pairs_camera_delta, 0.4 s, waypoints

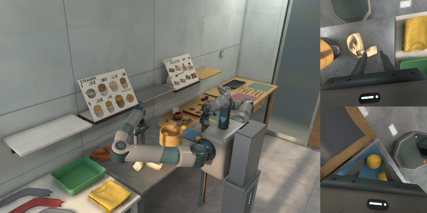R 381 251 2186, -2 92 40, 9 40 -91, 70. L -137 272 1682, -1 92 40, -63 30 -71, 50. Base. Camera 1126, 1 -92 -40

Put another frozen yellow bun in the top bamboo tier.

R: position x=+0 y=+1 z=+0 rotation rx=-0.1 ry=-0.1 rz=-0.2 grip=-4 | L: position x=+0 y=+0 z=+0 rotation rx=+0.1 ry=-0.5 rz=-0.1 | base forward=+0 left=+0 turn_left=+0.0
